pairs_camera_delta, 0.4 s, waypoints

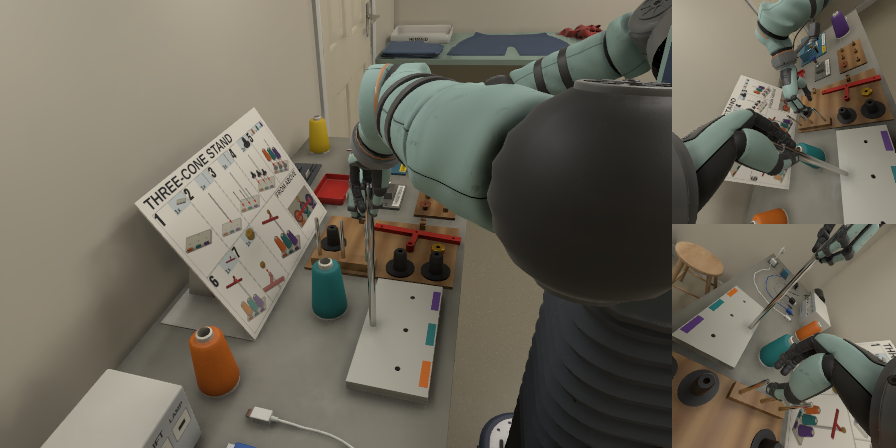R 56 -25 827, 6 83 55, -52 50 -70, 20, tips 12 23 104, 20 55 105, 6 56 105. L 48 -24 625, 7 84 54, 39 48 -79, 4, tips 14 -32 104, 19 -48 105, 5 -48 105. Base. Camera 587, -7 -83 -55

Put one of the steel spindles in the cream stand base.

R: position x=+0 y=+0 z=+0 grip=+1 thumb thumb_x=+0 thumb_y=+0 thumb_z=+0 index index_x=+0 index_y=+0 index_z=+0 middle middle_x=+0 middle_y=+0 middle_z=+0 | L: position x=-2 y=+0 z=+1 rotation rx=+3.9 ry=+41.8 rz=+27.2 grip=-4 thumb thumb_x=-1 thumb_y=-12 thumb_z=-5 index index_x=-1 index_y=+8 index_z=-3 middle middle_x=+0 middle_y=+7 middle_z=-3 | base forward=+0 left=+0 turn_left=+0.0
